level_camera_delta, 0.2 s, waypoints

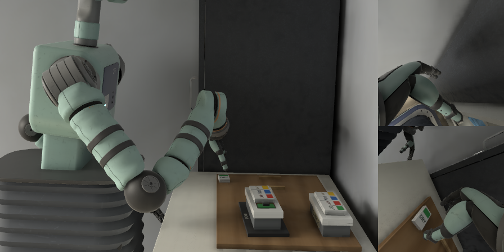R 95 384 1402, 32 95 2, -4 -1 100, 42, tips 13 2 104, 12 77 106, 6 36 62. L -103 628 1660, 59 51 -62, -34 -54 -77, 81, tips 13 10 103, 18 -89 104, 3 -89 105. Base. Camera 1301, 0 20 98, 100 0 0

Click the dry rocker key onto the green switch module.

R500516499500500500494t500505500i500496500m500500500 L500500500500500500500 B500500500
